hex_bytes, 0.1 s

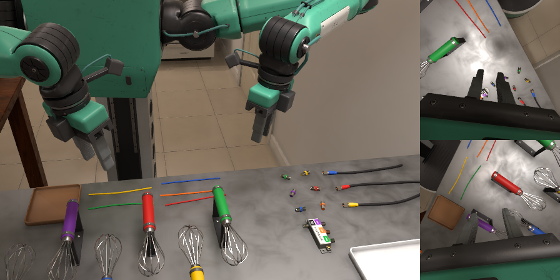R -189 427 544, 18 98 11, 79 -8 -61, 44. L 124 453 677, -9 100 2, 56 4 83, 24. Camera 643, 2 57 82, 100 -3 0

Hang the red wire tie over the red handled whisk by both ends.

8357C488D7C284C90C98E84E7E28DE83582B67AC8E
